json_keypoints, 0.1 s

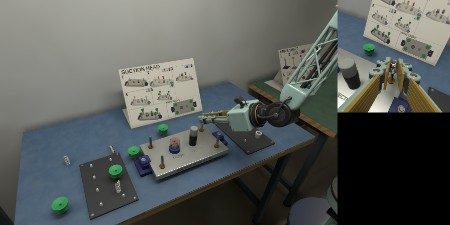R 637 -526 125, 28 -82 -50, -95 -32 0, 16. Base. Camera 1161 93 707, -39 -72 -57, -88 47 1
{"arm": {"points": [603.1, -427.3, 184.6, 653.7, -519.8, 124.5, 619.3, -531.5, 124.5]}, "base": [0.0, 0.0, 0.000]}

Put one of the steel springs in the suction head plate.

{"arm": {"points": [603.0, -427.3, 169.6, 650.0, -521.0, 109.5, 623.0, -530.2, 109.5]}, "base": [0.1, 0.0, 0.000]}
